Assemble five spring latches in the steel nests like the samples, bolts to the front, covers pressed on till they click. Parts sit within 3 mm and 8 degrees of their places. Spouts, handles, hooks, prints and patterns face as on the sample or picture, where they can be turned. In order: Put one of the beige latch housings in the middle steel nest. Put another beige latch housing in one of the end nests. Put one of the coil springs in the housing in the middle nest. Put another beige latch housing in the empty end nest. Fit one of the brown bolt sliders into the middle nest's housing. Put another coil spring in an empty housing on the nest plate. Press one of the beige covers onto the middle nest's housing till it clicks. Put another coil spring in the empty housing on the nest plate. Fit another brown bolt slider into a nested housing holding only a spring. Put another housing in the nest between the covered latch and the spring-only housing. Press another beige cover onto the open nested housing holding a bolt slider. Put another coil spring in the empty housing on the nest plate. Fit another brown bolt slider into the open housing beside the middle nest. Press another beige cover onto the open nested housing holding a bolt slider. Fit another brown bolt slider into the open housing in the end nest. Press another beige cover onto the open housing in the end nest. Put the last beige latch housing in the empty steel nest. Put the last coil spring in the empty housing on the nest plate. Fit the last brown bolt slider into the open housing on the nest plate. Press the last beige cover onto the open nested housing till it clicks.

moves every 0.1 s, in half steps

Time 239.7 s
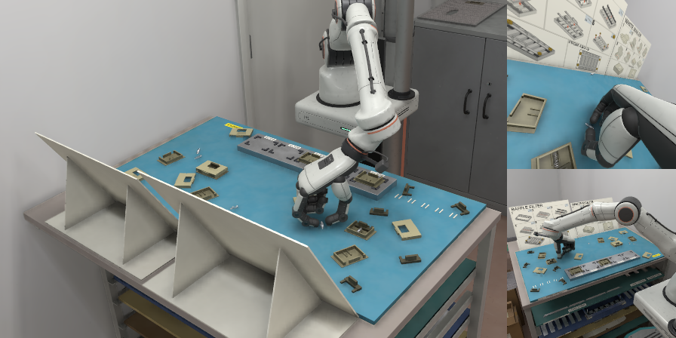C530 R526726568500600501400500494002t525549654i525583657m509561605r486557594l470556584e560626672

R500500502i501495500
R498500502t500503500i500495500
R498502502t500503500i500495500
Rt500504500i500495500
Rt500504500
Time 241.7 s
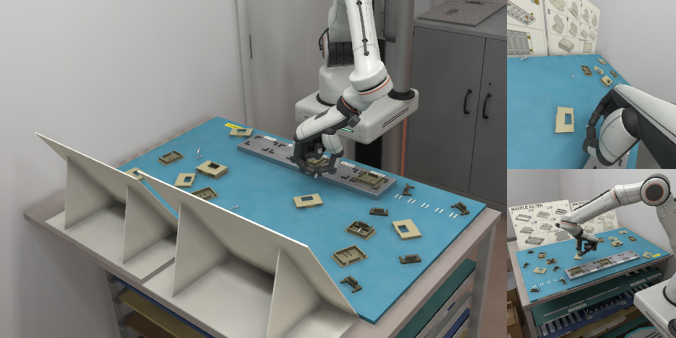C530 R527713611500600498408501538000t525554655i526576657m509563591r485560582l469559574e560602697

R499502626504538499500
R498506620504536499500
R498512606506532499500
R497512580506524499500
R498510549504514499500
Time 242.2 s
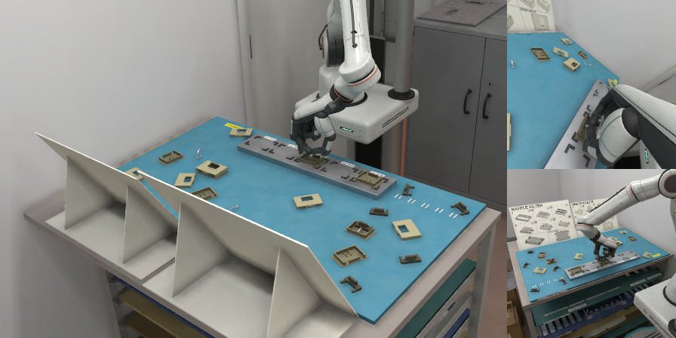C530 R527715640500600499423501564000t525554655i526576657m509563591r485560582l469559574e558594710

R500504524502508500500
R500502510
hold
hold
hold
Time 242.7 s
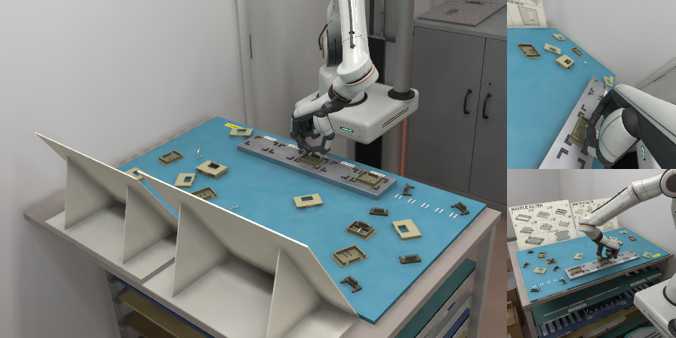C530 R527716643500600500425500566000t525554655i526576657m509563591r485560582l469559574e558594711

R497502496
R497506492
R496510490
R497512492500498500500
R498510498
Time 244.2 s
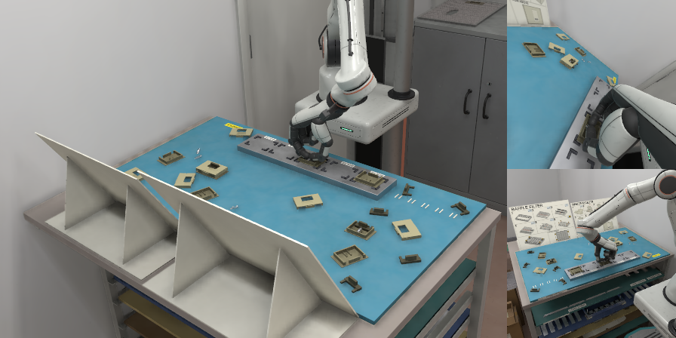C530 R525719639500600501425500566000t524554655i526576657m509563591r485560582l469559574e558596706

R498496500t500498500i500502500
R500494502t500495500i499507500m500500503r500499503l500499502
R501492504t500496500r501497505
R501486508t500498500m500496507r501496505l501497505
R504478511m500498507r500497505l501499504
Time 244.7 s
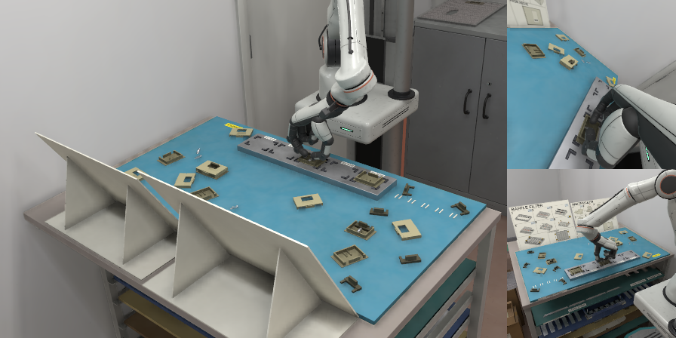C530 R525718640500600501425500566002t524549655i525583657m509562596r486556587l469557577e558596707

R507476517m499500504r500500503
R508480523m499500503r500500503l500500502
R506486523m500500503l500500502
R505490519m500500503r500500502l500500502
Rm500501503r500501502l500500502
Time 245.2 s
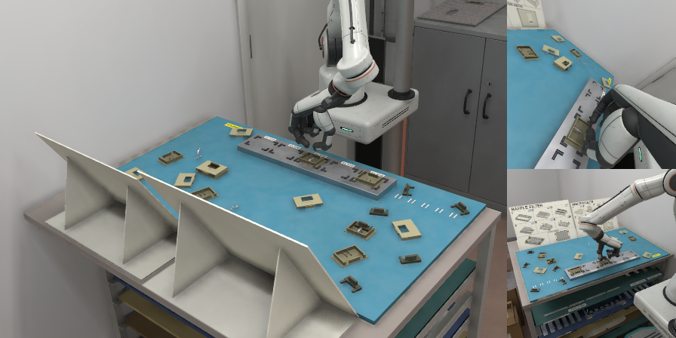C530 R527713644500600500425500566002t524549655i525584657m509561602r486555591l469556582e558593714

R501498506m500501503l501500502
Rr500501502
Rl501499501
Rt500498500i500502500l500499501
R490498504t500492500i499508500
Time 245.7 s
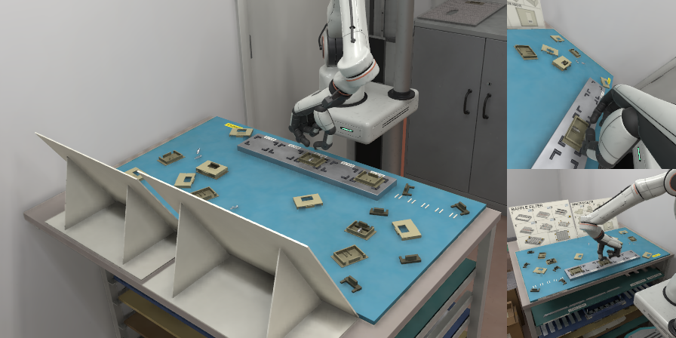C530 R527713645500600501425500566004t524548655i525585657m509561605r486557594l470556584e558593714

R477500506t499487500i498513499
R445500511500502500500t499484503i498515501
R412500517500504500500t499490501
R384500524500506500500
R371502526500506502500
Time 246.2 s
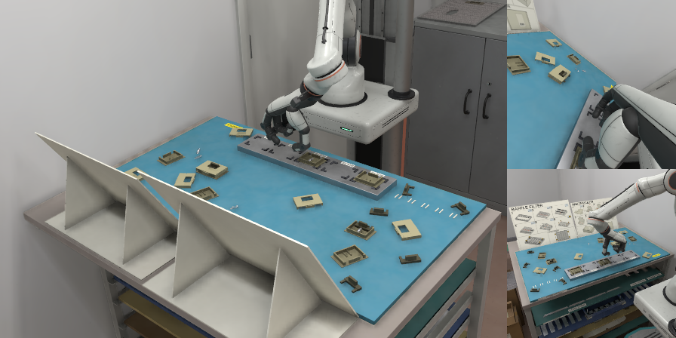C530 R506713649501600501427500568029t523532656i523602658m509562605r486557594l470555584e553593715

R363502528501506504500t500499500
R361500528501506504500
R361500530501506504500
R361500528501504504500
R361502528501504504500
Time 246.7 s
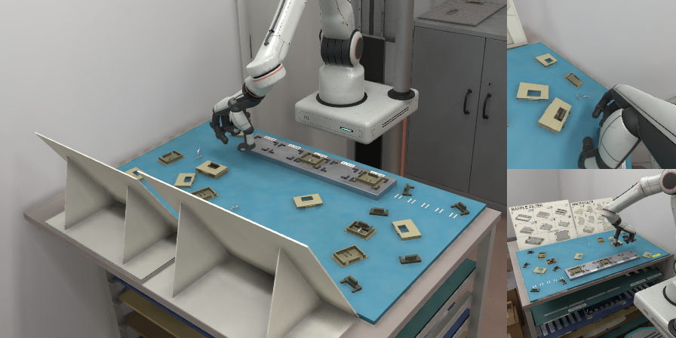C530 R468714656501600502430500572030t523531656i523602658m509562605r486557594l470555584e541596712

R363504528501506504500
R361508528501506506500
R367512527501506506500
R380514525
R398514522499504504500
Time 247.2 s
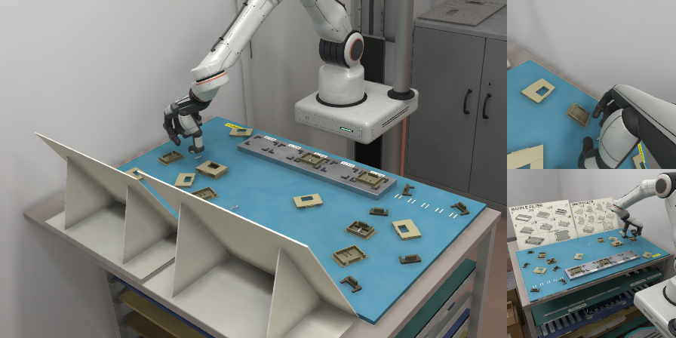C530 R433717663500600502434498575030t523531656i523602658m509562605r486557594l470555584e524604707

R434510515
R467506508
R488500500
R498500500
hold
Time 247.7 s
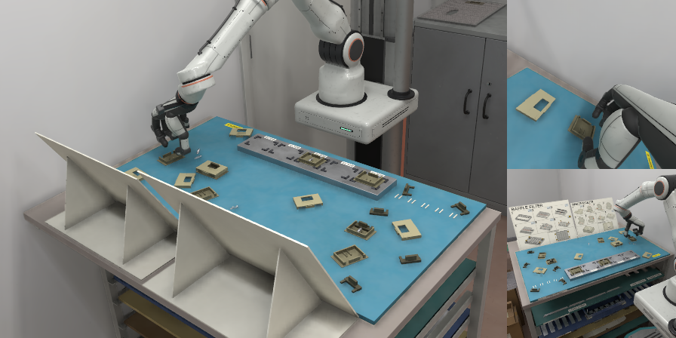C530 R426719665499600502434498575030t523531656i523602658m509562605r486557594l470555584e519608706

hold
hold
hold
R502498500
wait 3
R498502500
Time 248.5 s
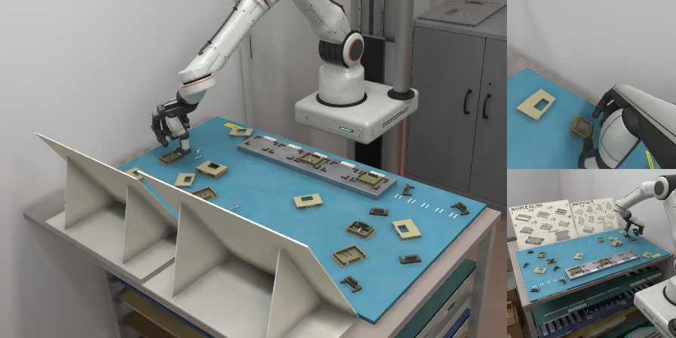C530 R426719665499600502434498575030t523531656i523602658m509562605r486557594l470555584e519607706

R493508497
R493518497
R496522499
R498520500
R500516500t500503499i500498499
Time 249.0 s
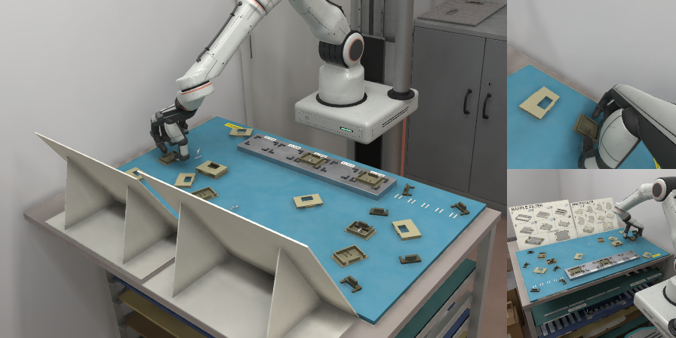C530 R425724664499600502434498575030t523531656i523602658m509562605r486557594l470555584e517610704

R500512502t501509499i501492499
R500508502t500505500i500497500
R500506502t500502499i500498499m500500499r499501499l500500499
Rt500503498i500497498m500500495r500500496l501500496
R502504502r500500496l501501496
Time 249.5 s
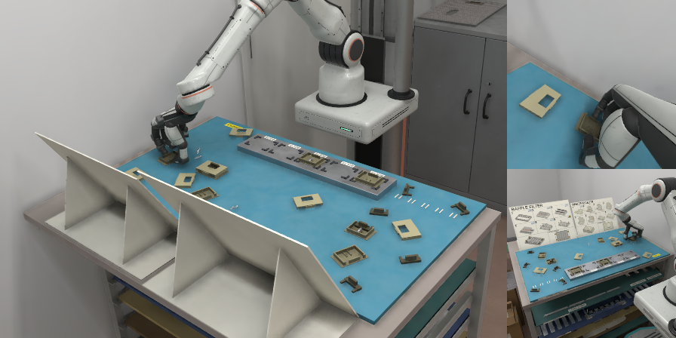C530 R425726664499600502434498576022t523536655i524597656m509562603r486557592l470556583e516611703

Rt501505499i501495499m500500495r500500496l501501496
Ri501495499m500500496r500500496l501501496
Rm500500496r500500496
R502500502m500500496r500501496l500501497
R502494502m500500496r500501496l500501497
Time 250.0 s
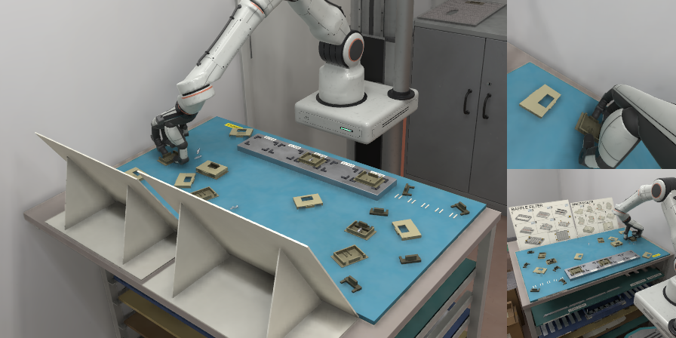C530 R425726664499600502434498575022t524536655i524597656m509562596r486557585l470557577e516611703

R502484502500502500500m500500496r499501496l500501497
R509462503500506500500m500500496r499501497l500501497
R523448504500512500500
R550454506500528500500m500502498r500502498l500501498
R576472507502544500500
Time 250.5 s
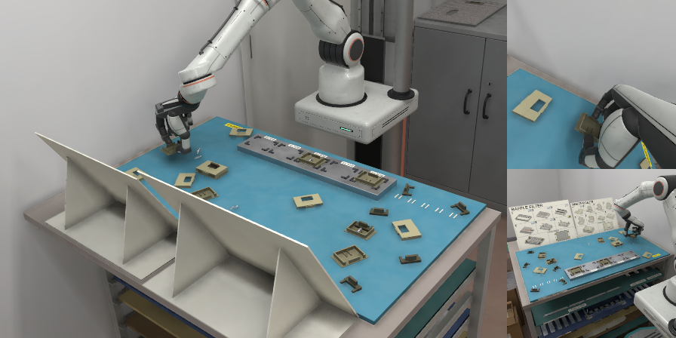C530 R430717664498600502444498583022t524536655i524597656m509562590r486559581l469559573e520607705

R597488508502556500500
R607498510500562498500t500506498m500501499r499502499
R612502513500564498500
R614500513501564496500
R614500513501566496500
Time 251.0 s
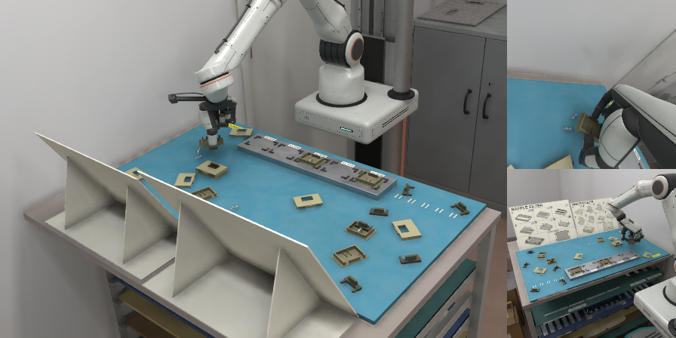C530 R455716667498600502491498600023t523536655i524597656m509564589r485561579l469559572e525605704

R614502513499566496500
R614502513499566496500
R610502512499564494500
R599504511499558494500
R583504512499550496500
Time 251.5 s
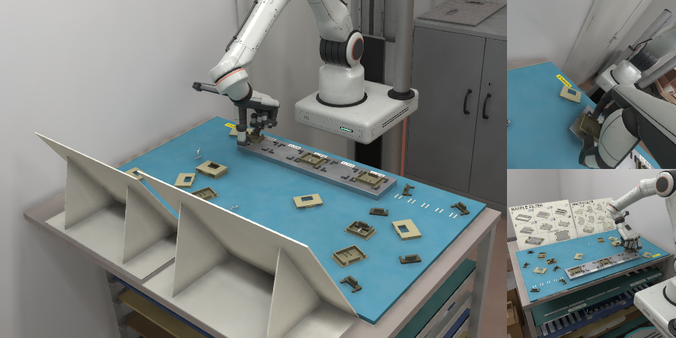C530 R488716669499600502553499585023t523536655i524597656m509564589r485561579l469559572e530601708

R556502509499532496500
R529502505499516496500
hold
R502500502499502496500
hold
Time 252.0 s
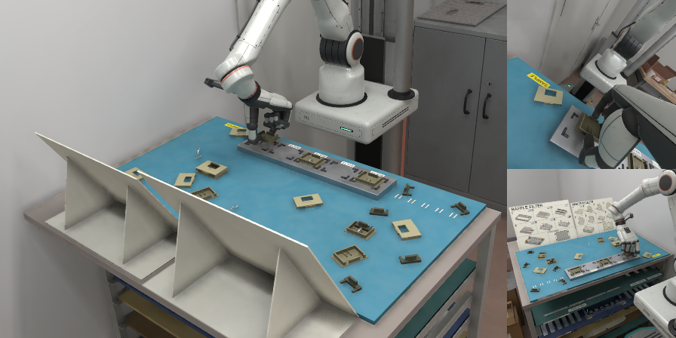C530 R496717670501600502566498575023t523536655i524597656m509564589r485561579l469559572e532599710

hold
R496500503
R492500501500502500500
R486506500502502500500
R482512499502502500500
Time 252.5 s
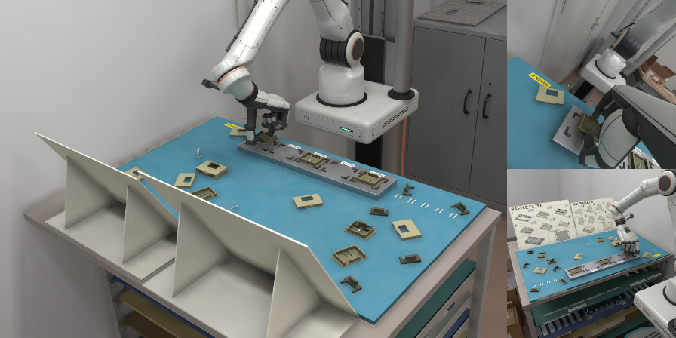C530 R494717670502600503567497575023t523536655i524597656m509564589r485561579l469559572e530600709

R486514500
R494512501500500502500
R498508502
R500506502
R500504502
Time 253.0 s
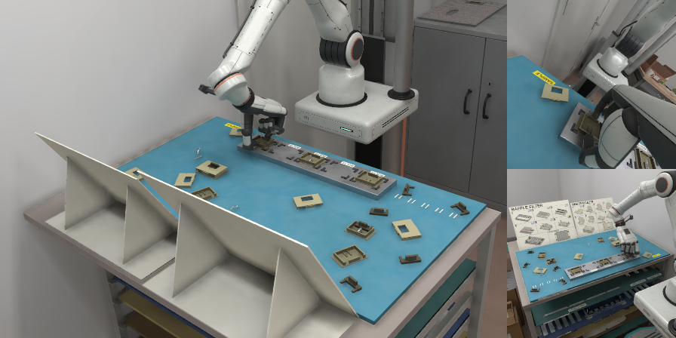C530 R492721670501600503567497574023t523536655i524597656m509564589r485561579l469559572e528602707

hold
R502502502
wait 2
R500500502t501503499i500498499
Rt500501500i500499500
R500498502t500499500i500501500
R500496502t500498500i500502500
R500490502t500497500i500503500
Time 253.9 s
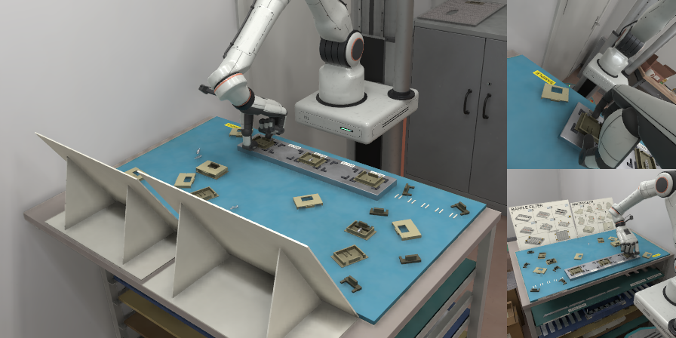C530 R492721670501600503567497574026t523535655i524599656m509564589r485561579l469559572e528602707

R502482502t500497500i500503500
R504468501m500498507r500499502l500499502
R508460497t501505500i500497500m500497517r501496515l501496513
R526468483500498500500t501508500i500492500
R549484467500496500500i500495500r500499509
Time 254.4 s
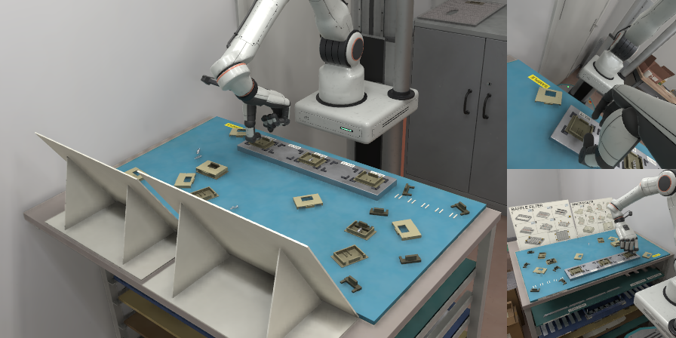C530 R496713667501600503566497575018t524539655i524596657m509561605r486557593l470555584e531600709

R576494446500492500500t500503500i500495500
R592498433500490500500i501496500
R603498427500490498500t500501500
R605498425498490498500t500499500i500499500
R605498425498488498500t500500499i500497499m500501499r500500499l501500499
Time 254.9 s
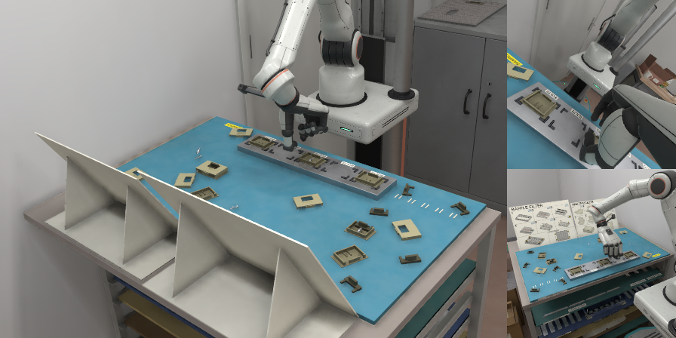C530 R521713648500600504559497581015t524540655i525591657m509561606r486557594l470555585e540601701

R605498425498488498500t500501500i500499500m500501500r500499500l501500500
R607498425498490498500i500498500r500500499
R607500425495490497500i500501500r500500501
R605500425495490497500t500501500
R605498425497490496500
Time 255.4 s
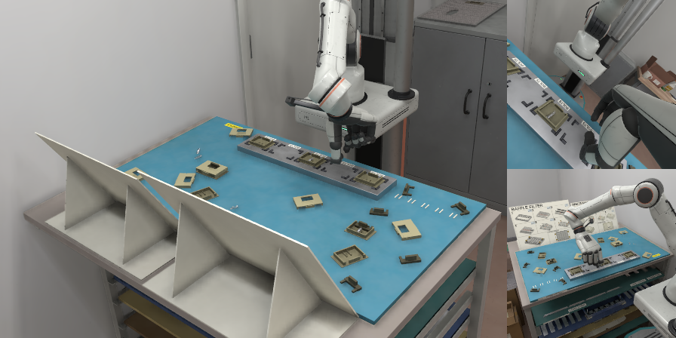C530 R550713627500600504550497586013t524542655i525591656m509562605r486557594l470555585e550608689

R605500425498490498500
R605504425496488499500
R605508425495488497500
R599510428495490497500
R588512436496492499500
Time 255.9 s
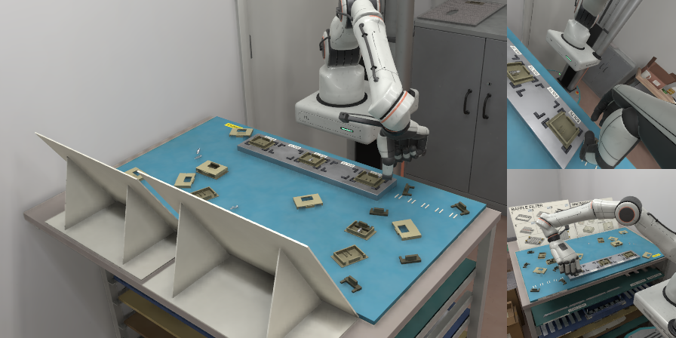C530 R578715606500600503541497591013t524542654i525591656m509562605r486557594l470555585e563624673

R572512447496492499500
R545508466
R522502484
R505498495
R500498498
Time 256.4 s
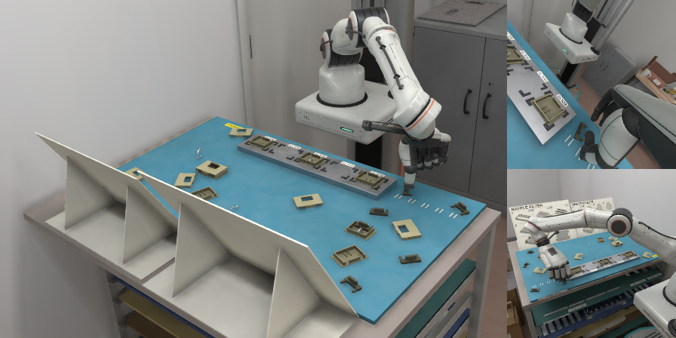C530 R587717599500600502539498592013t524542654i525591656m509562605r486557594l470555585e568636667

hold
hold
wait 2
R499498504
R497498505500498500500
hold
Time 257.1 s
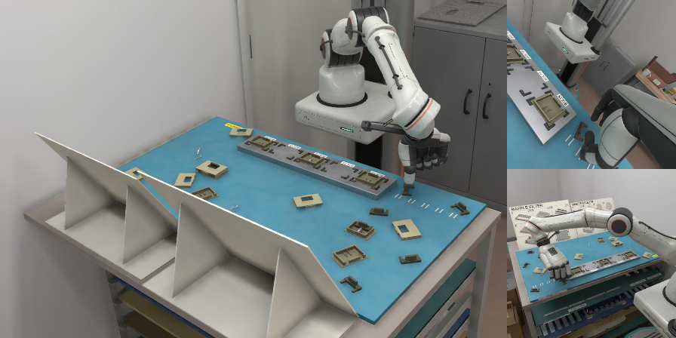C530 R586717599501600502538498592013t524542654i525591656m509562605r486557594l470555585e568635667

hold
hold
R494504503
R489512504
R487520504500502500500
R489522506
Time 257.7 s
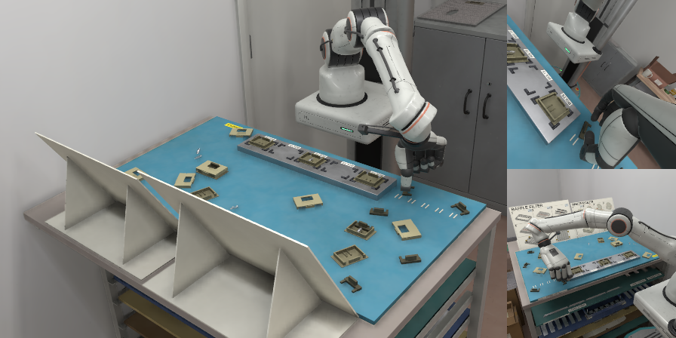C530 R584719600501600502538498592013t524542654i525591656m509562605r486557594l470555585e567636667

R495518505
R498508502t500502500i500498500
R498504502t500505500i500495500
R500502502
Rt500503500i500495500
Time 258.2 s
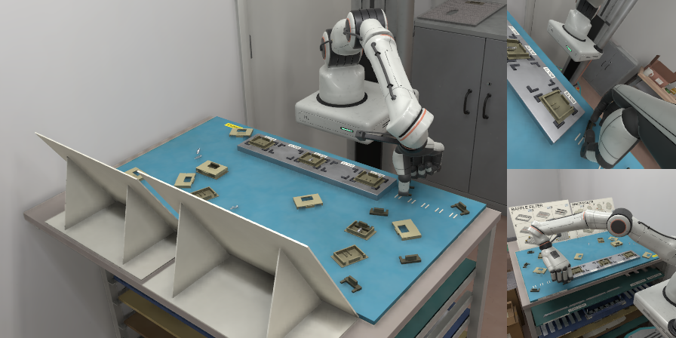C530 R583723600501600502539498592008t524545654i525588656m509562605r486557594l470555585e567636666

Rt500498500i500499500
Rt500499499i500498499m500500499r500500499l500500499
Rt500502498i500497498m500500496r500500496l500501497
Rt500502499m500499495r500500496l500500496
R499494504t500503500i500497499m500500495r500500496l500500496
R499484504i501496499m500500496r500501496l500501497
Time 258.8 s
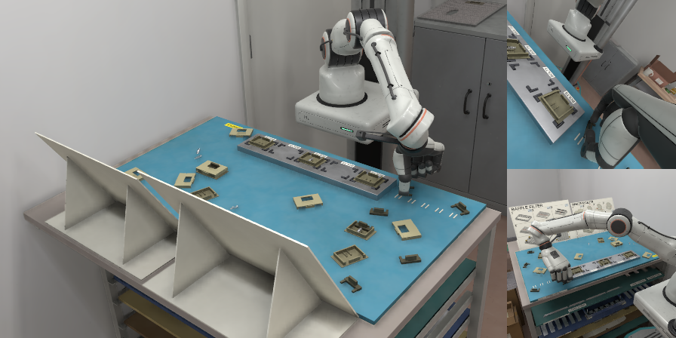C530 R584723600501600502539498592006t524546654i525585656m509562600r486557590l470556581e567636667

R500464502t501504499m500500496r500501496l501501497
R500444502t501506498i501495499m500500496r500501496l501501497
R501428504t501507497i501494498m500500496r500501496l500501497
R499420504m500500496r499501496l500501497
R499424504500500500500t501508497i501493497m500501496r499501497l500501497
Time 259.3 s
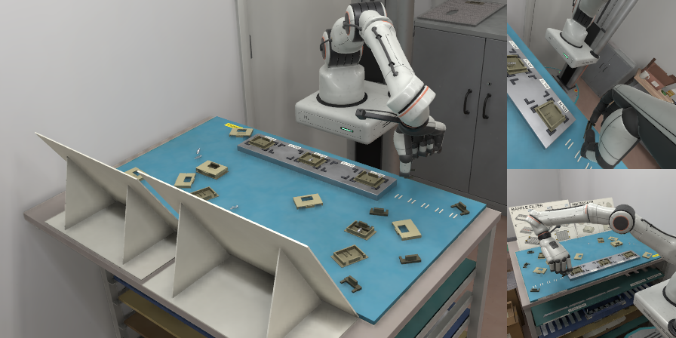C530 R584709600501600502539498592006t524546655i526585657m509562594r486558584l470558576e566632669

R501436504m500501497r500501497
R501460504m500501497r500502498l500501498
R499482504
R495496507502498502500m500501499r499502498
R486500515500492502500
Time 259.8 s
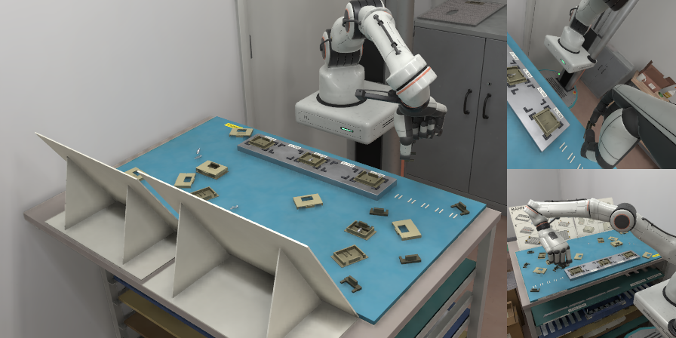C530 R583697600501600501538498592007t524546655i525585657m509563589r486560580l469559573e566631669

R469500530500480502500
R447498546500466502500
R427498561500456502500
R417498571501448504500
R412498576501444506500
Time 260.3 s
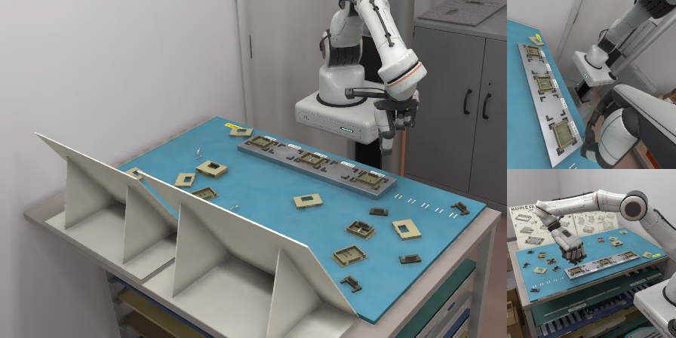C530 R570698610500600501511499599007t524546655i525585657m509564589r485561579l469559572e564616680

R412500576503444506500
R410508576503446506500
R410520576503446506500
R410538576501444506500
R413550572501446506500
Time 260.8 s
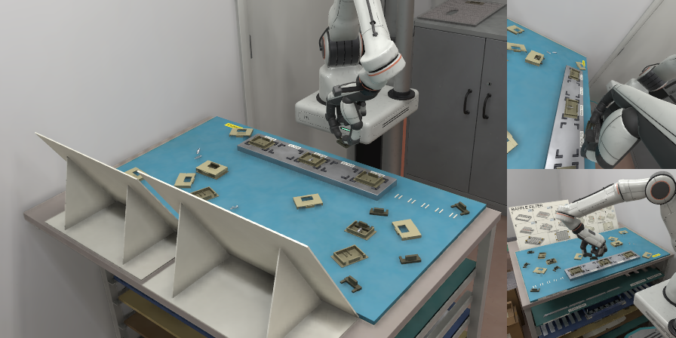C530 R544703632497600499455500589007t524546655i525585657m509564589r485561579l469559572e561599701

R424552564501452506500
R438544553501462506500
R459530535501476504500
R479514518501488504500
R493504507
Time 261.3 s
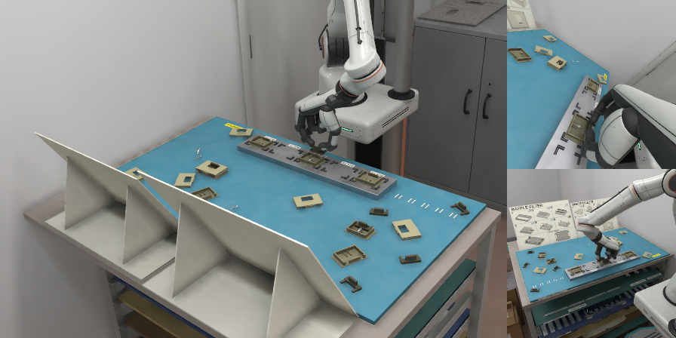C530 R530713644496600497430499571007t524546655i525585657m509564589r485561579l469559572e560593712

hold
hold
hold
R496500499505500495500
R491500495516498485500
